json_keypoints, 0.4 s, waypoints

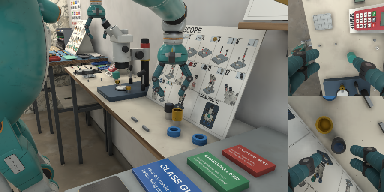R 449 -332 92, -1 -1 -100, -82 57 0, 44, tips 0 -31 145, 12 30 146, -12 30 147. L 428 294 229, 0 0 -100, 99 -17 0, 51, tips 0 35 146, 12 -34 146, -12 -33 146. Base. Camera 34 -898 305, 46 83 -31, 87 -49 0
{"right": {"points": [450.1, -331.1, 212.3, 475.6, -350.3, 92.3, 423.2, -314.2, 92.3], "thumb": [0.0, -30.8, 145.4], "index": [11.5, 29.9, 146.5], "middle": [-11.5, 30.2, 146.5]}, "left": {"points": [428.9, 293.4, 349.4, 463.6, 287.5, 229.2, 393.2, 299.8, 229.6], "thumb": [0.0, 35.0, 145.5], "index": [11.5, -33.6, 146.2], "middle": [-11.5, -33.4, 146.1]}, "base": [0.0, 0.0, 0.000]}

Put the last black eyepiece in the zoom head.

{"right": {"points": [446.3, -333.7, 168.7, 471.5, -351.6, 48.4, 418.8, -315.2, 49.0], "index": [11.5, 30.4, 146.2], "middle": [-11.5, 29.9, 146.5]}, "left": {"points": [429.8, 293.6, 348.8, 464.1, 287.8, 228.4, 393.1, 300.3, 229.2], "thumb": [0.0, 34.7, 145.5], "index": [11.5, -34.0, 146.3], "middle": [-11.5, -33.8, 146.2]}}
